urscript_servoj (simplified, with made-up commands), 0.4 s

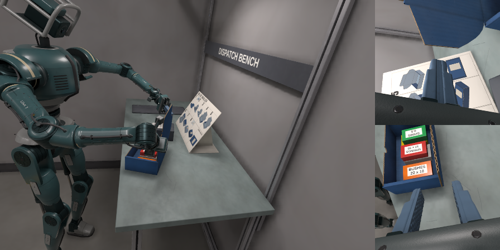R joints 67 33 -48 51 103 -90 -80, 601 -206 200, 0 73 -68, 100 2 2, 40. L joints 70 63 -90 93 -21 13 7, 592 220 190, 66 -68 -32, -23 23 -95, 0. Torso joints 505. Base. Camera 743 -903 648, -3 91 -41, 99 10 14
right: servoj([1.1724, 0.5683, -0.8340, 0.8823, 1.7903, -1.5718, -1.3917])
right: rq_move(161)
left: servoj([1.2228, 1.0930, -1.5624, 1.6235, -0.3750, 0.2316, 0.1237])
left: rq_move(255)
set_torso([0.505])
set_base([0.000, 0.000, 0.0000])

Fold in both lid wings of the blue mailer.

right: servoj([1.1333, 0.5445, -0.8335, 0.9070, 1.7747, -1.5103, -1.3724])
right: rq_move(171)
left: servoj([1.2264, 0.9977, -1.5729, 1.5485, -0.3806, 0.2018, 0.1334])
left: rq_move(254)
